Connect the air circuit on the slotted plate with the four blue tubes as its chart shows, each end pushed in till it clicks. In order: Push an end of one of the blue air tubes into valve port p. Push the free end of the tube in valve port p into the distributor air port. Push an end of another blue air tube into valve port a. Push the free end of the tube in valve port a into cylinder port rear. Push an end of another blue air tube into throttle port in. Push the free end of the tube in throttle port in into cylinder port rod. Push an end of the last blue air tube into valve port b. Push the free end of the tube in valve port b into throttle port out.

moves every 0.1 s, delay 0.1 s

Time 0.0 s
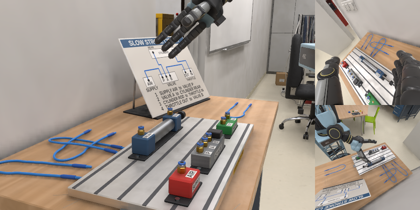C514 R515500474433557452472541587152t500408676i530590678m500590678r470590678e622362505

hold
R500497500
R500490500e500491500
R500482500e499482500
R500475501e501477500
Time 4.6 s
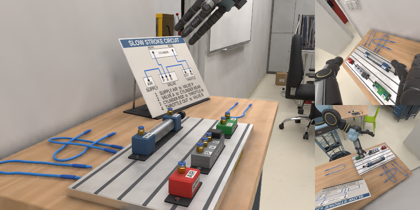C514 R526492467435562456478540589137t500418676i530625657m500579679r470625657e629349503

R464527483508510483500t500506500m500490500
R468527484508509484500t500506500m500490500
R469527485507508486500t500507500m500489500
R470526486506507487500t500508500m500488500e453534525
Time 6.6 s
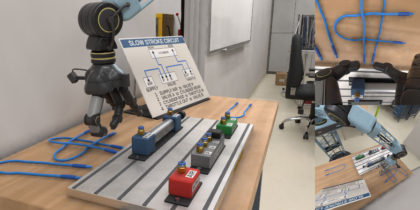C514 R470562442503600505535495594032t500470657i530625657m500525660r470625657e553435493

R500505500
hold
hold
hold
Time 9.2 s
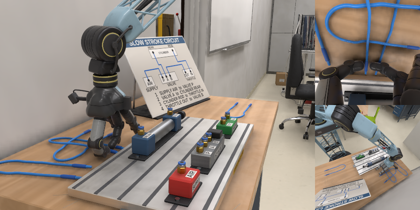C514 R470574441500600505531495595014t500479658i530625657m500516659r470625657e551442490

Rm500501500
hold
hold
R500502500m500501501
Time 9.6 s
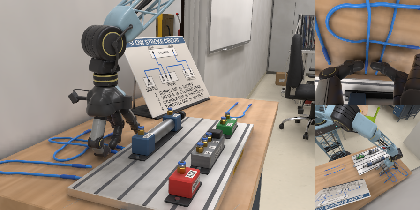C514 R470573441500600505531495595015t500479658i530625657m500518660r470625657e551441491

R500503500t500502501m500499501
Rt500505501m500496501
Rt500505500
Rt500505500m500496501
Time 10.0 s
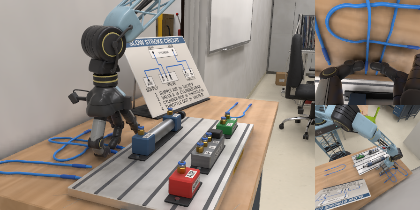C514 R470574441500600505531495595012t500481658i530625657m500516659r470625657e551442490

Rt500504500m500496501
Rt500504500m500496501
Rt500501498i500499501m500497498r500499501
Rt500502497i500496503m500497497r500496503
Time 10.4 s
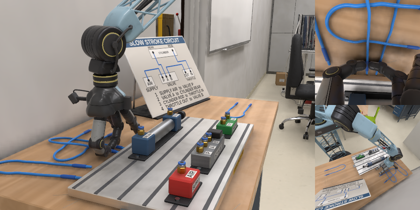C514 R470574441500600505531495595003t500485659i530625657m500512660r470625657e551442490

Rt500504497i500496504m500495497r500496504
R501498500t500504499i500495504m500495499r500495504
R501494500i500496503r500496503
R500489500
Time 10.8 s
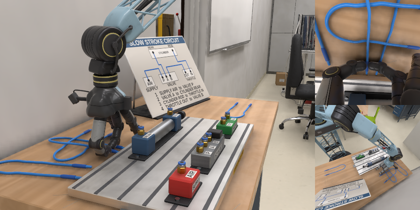C514 R470574441500600505531495595002t500486658i530621660m500511659r470621660e551442490

R500486501i500498502m500495497r500498502
R500484500m500495497
R500484500t500504498i500498501m500494497r500498501
R500490500i500499500m500493496r500499500
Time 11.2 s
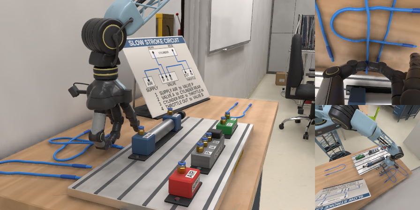C514 R470569441500600505531495595001t500486658i530618663m500510660r470618663e552438492

Ri500499500r500499500
Rt500505497i500498502m500492495r500498502
hold
R500499500t500506496i500496503m500490494r500496503
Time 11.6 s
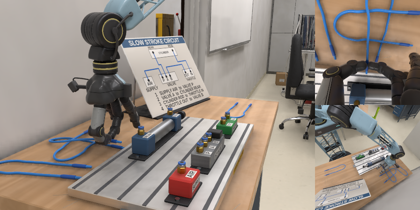C514 R470566441500600505531495595001t500486658i530616664m500510660r470616664e552436492

hold
Rt500507496m500489493
Ri500497502m500488493r500497502
R500499500
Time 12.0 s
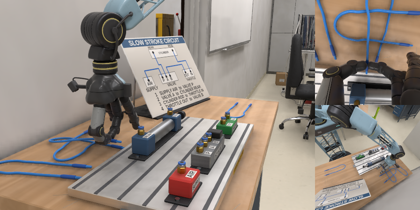C514 R470566441500600505531495595001t500486658i530612667m500511660r470612667e552436492

R498493501t500508495i500497502m500486492r500497502
R496485501
R494475502501500501500t500509495i500497502m500485491r500497502
R493469501502501503500
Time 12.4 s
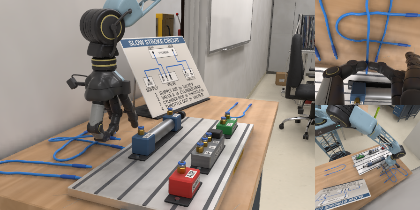C514 R469563441500600505531495595001t500486658i530609669m500510660r470609669e553435492

R492463498504502506500t500510494i500497502m500484489r500497502e509471490
R493459495506504510500e514461481
R494457491509506515500t500511493i500498501m500482488r500498501
R496456489511506518500
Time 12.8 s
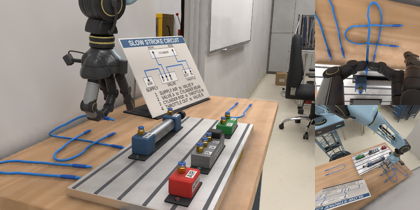C514 R466548440491599510534493594001t500486658i530606671m500510660r470606671e556423489

R499454487512507519500i500497501m500481487r500497501
R505453485512507519500t500512493i500497502m500480487r500497502
R514454481512507518500t500512492i500496502m500480486r500496502
R521456478512507517500
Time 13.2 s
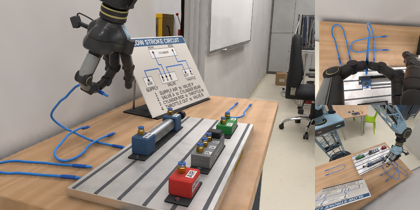C514 R465529436468591526546490588001t500486658i530603672m500510660r470603672e567404474

R526460477512507517500t500513492i500497501m500478485r500497501
R529464477513507518500t500514491i500497501m500478484r500497501
R531467479514508518500e534485449
R533469480514509518500i500497501m500476483r500498501
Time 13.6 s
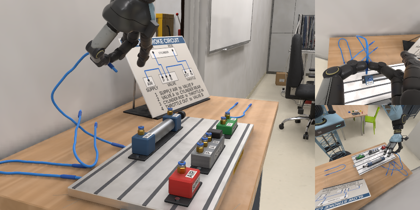C514 R475512427451575544556490582001t500486658i530599674m500510660r470599674e581391456

R536476481514509518500i500498501r500498501
R540485483514510518500
R545498484514510518500
R548510484514510517500
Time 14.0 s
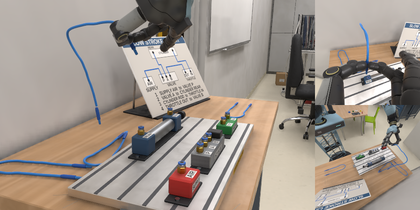C514 R489501420441552562569492572001t500486658i530596675m500510660r470596675e593389437

R550521485513509515500i500499501r500498501
R550526485512509513500
R551530485511508512500
R551533484510507510500e513542456
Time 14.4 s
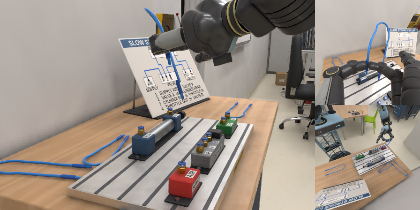C514 R510507413441528576578497562001t500486658i530596676m500510660r470595676e599400419

R550535483508506508500
R546536483506505507500
R532542488505504505500
R515546494504504503500
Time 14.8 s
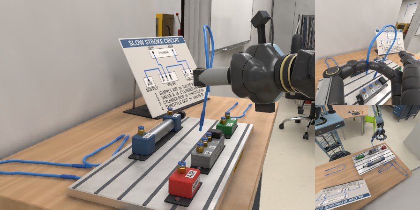C514 R530521406445512582583501556001t500486658i530595676m500510660r470595676e604416403

R497543501502502502500
R487535507
R483524509500500500500
R483515508
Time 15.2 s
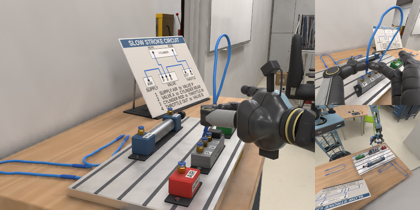C514 R531538406447507585585502553001t500486658i530595676m500510660r470595676e602434397

R486508506
R491503504
hold
R500500501
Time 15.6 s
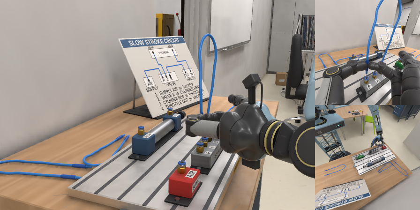C514 R525542408447507585585502553001t500486658i530595676m500510660r470595676e598439398

hold
hold
hold
hold
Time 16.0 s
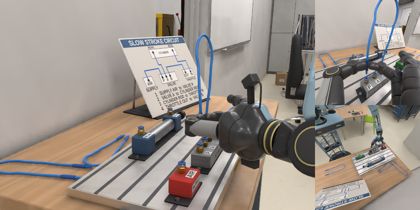C514 R525542409447507585585502553001t500486658i530595676m500510660r470595676e598438398

hold
R500500500
R500503500502500501500
R500506500504500502500m500476481
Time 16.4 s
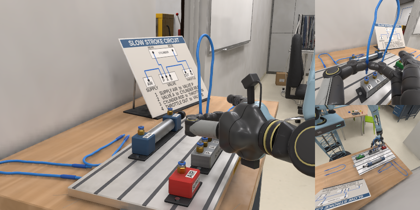C514 R525542409447507585585502553001t500486658i530595676m500510660r470595676e598438398

R501509500504500501500
R500508500503500501500
R500506501
R500505501
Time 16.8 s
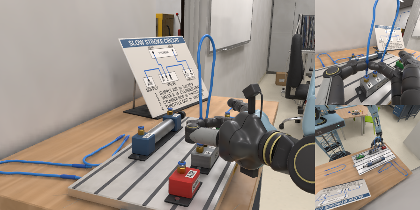C514 R525545408447502585585500553001t500486658i530595676m500510660r470595676e599444396

R500504500
R500504500
R500505500
R500504501
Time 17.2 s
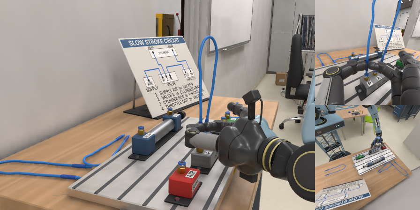C514 R525547408447502585585500553001t500486658i530595676m500510660r470595676e598447396

R500503501
hold
hold
hold
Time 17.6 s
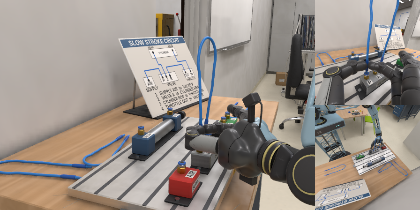C514 R525548409447502585585500553001t500486658i530595676m500510660r470595676e598448396

hold
R500503500
R500506500
R500508500
R500508500
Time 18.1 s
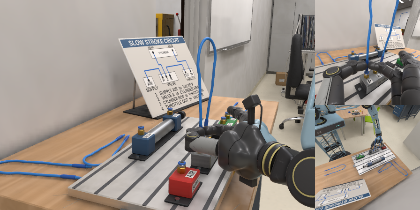C514 R526549408447502585585500553001t500486658i530595676m500510660r470595676e598448396

R500509500
R499510500
hold
hold
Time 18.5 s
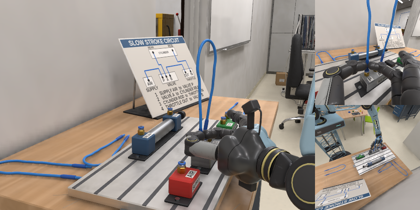C514 R525552408447501585585501553001t500487658i530595676m500511660r470595676e598451396

R500503500t500515490m500477484
R500501500
R500499500
R500498500
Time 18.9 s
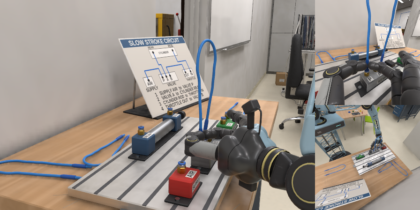C514 R525551408447502585585500553001t500487658i530595676m500511661r470595676e598450396

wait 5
R500501500
R500504500t500511493m500482488
Rt500504498m500493497e503504497
Rt500499500m500500501
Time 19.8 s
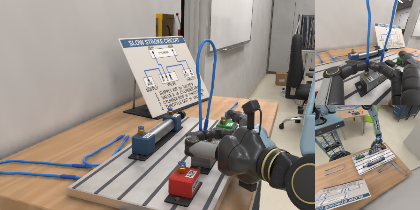C514 R525551408447501585585501553001t500487658i530595676m500511661r470595676e598451396

R500503500m500501500
Rt500498500
Rm500501499
R501500499t500496500m500503500
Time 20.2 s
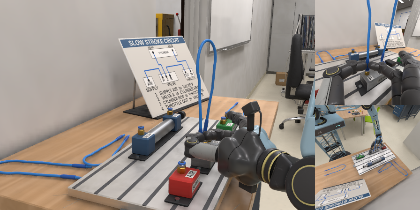C514 R525552408447502585585500553003t500486658i530595676m500512661r470595676e599451395

R504498495t500494500i500510495m500508500r500510495
R507495492i500517491m500506500r500519489
R513491489499497500500i500517490r500520488
R518488489498494499500i500515490r500518488
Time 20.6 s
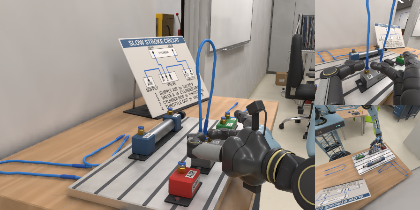C514 R527551406447502585585500553014t500480658i530607670m500518661r470607669e600451395

R522486496496489497500i500511491r500511492
R524486506494485496500i500510492r500508494
R525486515494482496500t500498500m500502500r500505496
R525488521494481495500t500494500m500506500
